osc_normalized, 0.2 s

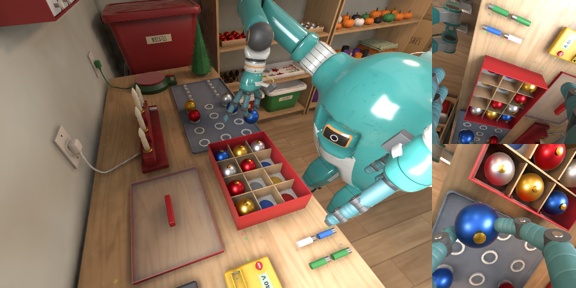R 402 -142 135, 15 11 -98, 84 52 18, 95, tips 0 -61 145, 12 -2 138, -12 105 127. L 370 251 221, 9 -24 -97, 95 33 1, 126, tips 0 75 145, 12 -74 147, -12 -74 147. Base. Camera 654 364 534, -20 -70 -69, -95 30 -4

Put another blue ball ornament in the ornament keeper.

[0.014, 0.280, 0.000, -0.025, 0.027, 0.033, -0.26, 0.000, 0.000, 0.000, 0.000, 0.000, 0.000, 0.000, 0.000, 0.000, 0.000, 0.000, 0.000, 0.000, 0.000, 0.000, -1.00, 0.000, 0.000, 0.000, 0.000, 0.000, 0.000, 0.000, 0.000, 0.000, 0.000, 0.000, 0.000]
